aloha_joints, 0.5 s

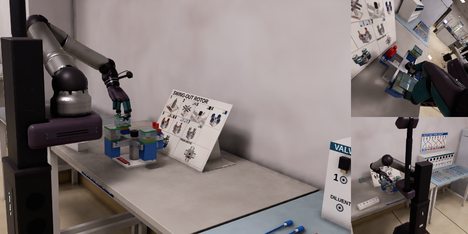R joints -93 59 -65 104 21 69 110, 372 205 176, 0 -1 -100, 2 -100 1, 37, tips 14 21 124, 25 73 125, 7 73 125, -10 43 56, -22 42 51. Torso joints 753. Base. Camera -445 -1330 589, 57 79 -23, 82 -58 3
[-1.619, 1.033, -1.136, 1.807, 0.373, 1.208, 1.918, 0.38, 0.014, 0.021, 0.124, 0.025, 0.073, 0.125, 0.007, 0.073, 0.125, -0.010, 0.043, 0.056, -0.022, 0.042, 0.051, 0.753, 0.000, 0.000, 0.000]

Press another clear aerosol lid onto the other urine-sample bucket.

[-1.635, 0.997, -1.164, 1.798, 0.348, 1.240, 1.909, 0.23, 0.018, 0.053, 0.114, 0.023, 0.057, 0.121, 0.006, 0.057, 0.120, -0.010, 0.043, 0.056, -0.021, 0.042, 0.051, 0.754, 0.000, 0.000, 0.000]
